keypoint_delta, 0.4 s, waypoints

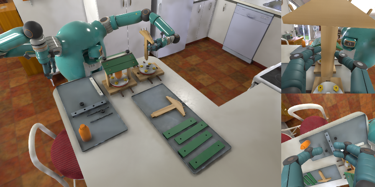R -452 556 723, -1 100 -1, -22 1 98, 24, tips 0 -21 129, 12 20 130, -12 20 131. L 48 629 1141, -89 2 -46, -46 0 89, 31, tips 0 24 145, 12 -24 146, -12 -24 146. Base. Camera 874, 0 69 72, 100 0 0

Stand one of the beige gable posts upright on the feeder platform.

R500500500498500504500500496t500500500i500500500m500501500 L492550511507501488493501514t500469486i500526489m500524492 B500500500
